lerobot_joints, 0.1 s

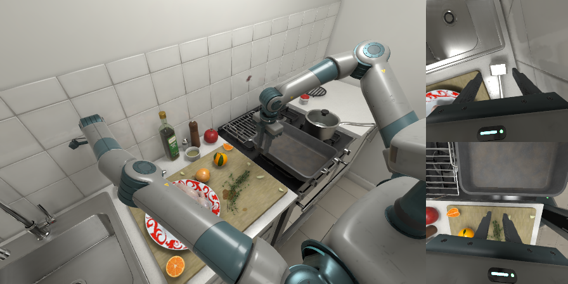R joints 125 24 -118 111 -67 71 -15, 543 -95 155, 5 -4 -100, -100 -2 -5, 33. L joints 103 29 -124 24 -65 89 -100, 785 525 123, 0 8 -100, 100 -2 -1, 88. Torso joints 697. Base. Camera 79 406 788, 66 -35 -67, -50 -86 -4
{"right_j1.pos": 125.0, "right_j2.pos": 23.7, "right_j3.pos": -117.9, "right_j4.pos": 111.2, "right_j5.pos": -66.9, "right_j6.pos": 70.7, "right_j7.pos": -15.2, "right_grip.pos": 26, "left_j1.pos": 103.0, "left_j2.pos": 29.3, "left_j3.pos": -123.8, "left_j4.pos": 24.2, "left_j5.pos": -65.0, "left_j6.pos": 88.9, "left_j7.pos": -99.9, "left_grip.pos": 69, "t1.pos": 697.2, "forward.pos": 0.0, "left.pos": 0.0, "turn_left.pos": 0.0}

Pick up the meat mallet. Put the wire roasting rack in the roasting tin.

{"right_j1.pos": 124.5, "right_j2.pos": 24.8, "right_j3.pos": -117.7, "right_j4.pos": 109.0, "right_j5.pos": -68.7, "right_j6.pos": 72.0, "right_j7.pos": -28.4, "right_grip.pos": 29, "left_j1.pos": 103.0, "left_j2.pos": 29.3, "left_j3.pos": -123.8, "left_j4.pos": 24.1, "left_j5.pos": -65.0, "left_j6.pos": 88.9, "left_j7.pos": -99.9, "left_grip.pos": 69, "t1.pos": 696.7, "forward.pos": 0.1, "left.pos": 0.0, "turn_left.pos": 0.0}
